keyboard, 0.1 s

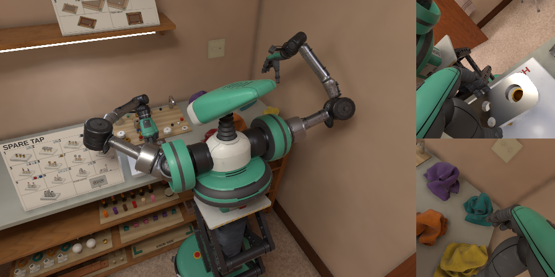R 304 533 1079, 0 100 0, -40 0 92, 96, tips 15 -12 123, 21 106 124, 4 106 125, -13 107 122, -28 104 102. L -292 810 881, 2 100 -1, -39 1 92, 54, tips 15 -11 124, 24 -81 126, 6 -81 125, -10 -43 56, -22 -42 51. Base. Camera 920, 0 66 75, 100 0 0

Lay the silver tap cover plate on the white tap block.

L> f4 s1 x15
